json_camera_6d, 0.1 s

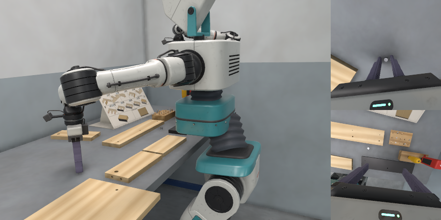R 79 -186 1526, 3 98 21, 45 -20 87, 128. L -315 208 991, 4 98 21, -31 -19 93, 32. Base. Camera 420, -3 -98 -21
{"right": {"position": [0.079, -0.186, 1.526], "rotation": [-0.894, -0.071, 0.442, 0.447, -0.204, 0.871], "gripper": 0.128}, "left": {"position": [-0.315, 0.208, 0.991], "rotation": [-0.948, 0.101, -0.300, -0.315, -0.189, 0.930], "gripper": 0.032}, "base": [0.000, 0.000, 0.000]}

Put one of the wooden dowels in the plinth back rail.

{"right": {"position": [0.098, -0.174, 1.532], "rotation": [-0.894, -0.070, 0.442, 0.447, -0.204, 0.871], "gripper": 0.128}, "left": {"position": [-0.314, 0.207, 0.992], "rotation": [-0.948, 0.099, -0.301, -0.315, -0.189, 0.930], "gripper": 0.032}, "base": [0.000, 0.000, 0.000]}
